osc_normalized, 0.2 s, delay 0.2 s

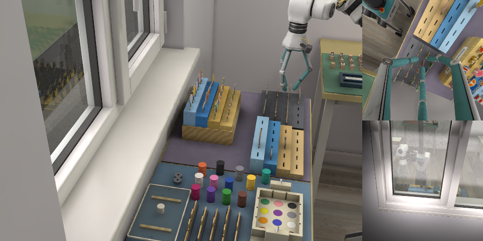R 549 -109 140, 1 7 -100, 100 10 2, 27, tips 0 -19 199, 17 10 200, -17 10 199. Base. Camera 453 1395 937, 26 -80 -54, -95 -31 0

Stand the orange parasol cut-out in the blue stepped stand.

[-0.061, -0.263, -0.127, -0.040, 0.007, 0.001, 0.70, 0.000, 0.000, 0.000, 0.000, 0.000, 0.000, 0.000, 0.000, 0.000, 0.000, 0.000, 0.000]
